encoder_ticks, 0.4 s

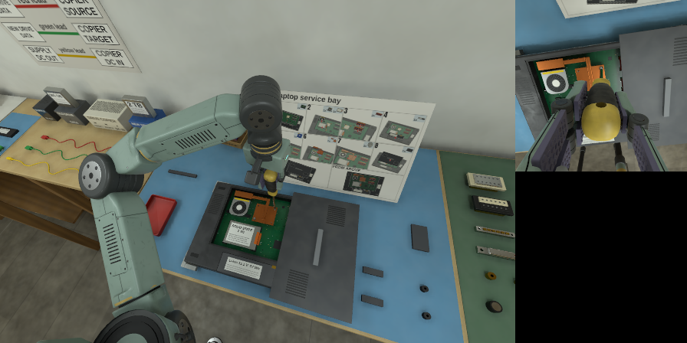R joints -41 111 63 105 62 109 114, 620 -118 1063, 1 0 -100, -14 -99 0, 31. Torso joints 618. Base. Camera 342 -226 1562, 50 25 -83, 28 -95 -12
1576,3307,2764,3247,2751,3283,3349,31,618,0,0,2048

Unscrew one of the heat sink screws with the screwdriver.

1583,3292,2762,3256,2764,3288,3538,0,619,0,0,2048
